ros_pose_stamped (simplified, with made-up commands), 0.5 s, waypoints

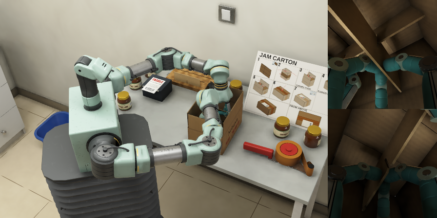R 504 100 53, 10 13 -99, 78 -62 0, 0, tips 0 -9 132, 5 6 131, -5 6 131. L 579 164 97, 6 -11 -99, 66 75 -4, 0, tips 0 10 132, 5 -5 132, -5 -5 131. Base. Camera 153 -1205 1380, 8 75 -65, 98 -17 -7
right_pose: {position: {x: 0.5038, y: 0.1003, z: 0.0530}, orientation: {x: -0.898, y: -0.432, z: -0.076, w: 0.038}}
right_gripper: {position: 0.0005}
right_thumb: {thumb_x: 0.0000, thumb_y: -0.0090, thumb_z: 0.1322}
right_index: {index_x: 0.0054, index_y: 0.0057, index_z: 0.1310}
right_middle: {middle_x: -0.0054, middle_y: 0.0057, middle_z: 0.1308}
left_pose: {position: {x: 0.5787, y: 0.1637, z: 0.0972}, orientation: {x: 0.353, y: 0.933, z: -0.040, w: 0.049}}
left_gripper: {position: 0.0002}
left_thumb: {thumb_x: 0.0000, thumb_y: 0.0095, thumb_z: 0.1320}
left_index: {index_x: 0.0052, index_y: -0.0051, index_z: 0.1316}
left_middle: {middle_x: -0.0054, middle_y: -0.0052, middle_z: 0.1313}
base: {forward: 0.0000, left: 0.0000, turn_left: 0.000}

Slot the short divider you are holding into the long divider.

right_gripper: {position: 0.0142}
right_thumb: {thumb_x: 0.0000, thumb_y: 0.0104, thumb_z: 0.1160}
right_index: {index_x: -0.0155, index_y: -0.0088, index_z: 0.1076}
right_middle: {middle_x: 0.0146, middle_y: -0.0090, middle_z: 0.1077}
left_pose: {position: {x: 0.5791, y: 0.1632, z: 0.0742}, orientation: {x: 0.331, y: 0.942, z: -0.035, w: 0.053}}
left_gripper: {position: 0.0157}
left_thumb: {thumb_x: 0.0000, thumb_y: -0.0098, thumb_z: 0.1156}
left_index: {index_x: -0.0168, index_y: 0.0098, index_z: 0.1065}
left_middle: {middle_x: 0.0165, middle_y: 0.0098, middle_z: 0.1062}
base: {forward: 0.0000, left: 0.0001, turn_left: 0.000}
